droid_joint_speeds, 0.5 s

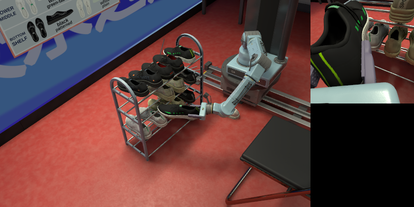R joints -37 74 -42 72 -79 65 -71, 751 0 422, 44 -90 -6, -89 -44 11, 58. Torso joints 11. Base. Camera 1738 741 1593, -51 -54 -67, -66 75 -10

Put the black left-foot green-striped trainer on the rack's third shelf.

[0.05, -0.01, -0.02, -0.09, 0.04, 0.11, -0.19, 0.32, 0.000, 0.000, 0.000, 0.000]
